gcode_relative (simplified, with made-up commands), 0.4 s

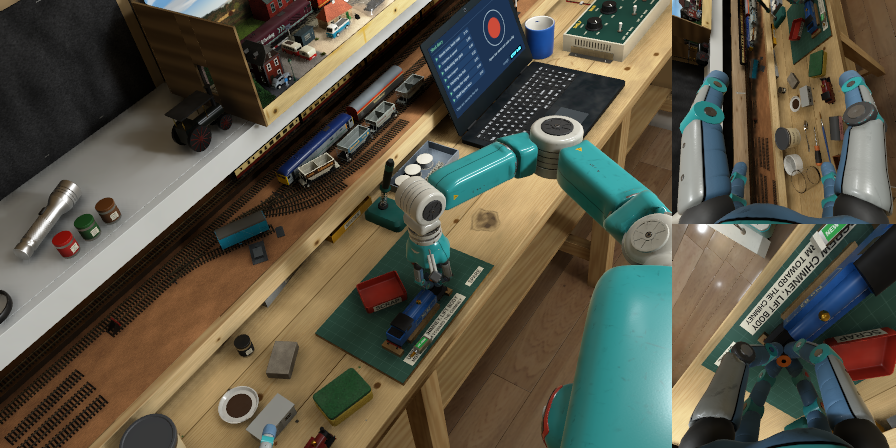R 437 -301 68, 0 0 -100, 95 -31 0, 7, tips 0 -10 122, 10 0 123, 0 10 123, -10 0 123. L 447 269 347, 39 -76 -52, -91 -24 -34, 126, tips 0 73 123, 73 0 123, 0 -73 123, -73 0 123. Base. Camera 84 495 1090, 41 -60 -68, -90 -38 -20

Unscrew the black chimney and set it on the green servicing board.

T1 G91 G1 X0.4 Y-0.1 Z0.8 A0.1 B-0.5 C48.4 S0.0
